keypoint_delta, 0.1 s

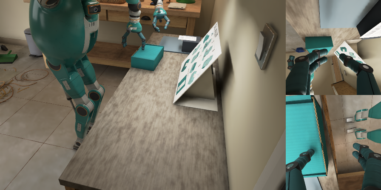R -42 503 1253, -2 100 1, -94 -2 35, 100, tips 0 -59 145, 12 58 147, -12 58 147. L 134 446 1423, 10 58 -81, 97 -24 -6, 30, tips 0 24 145, 12 -22 146, -12 -23 146. Base. Camera 1383, 1 57 82, 100 -2 0

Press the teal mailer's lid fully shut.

R501496498491500504508500497t500507501i500495500m500494500 L502496507524509514513491490t500500500i500500500m500501500 B500500500
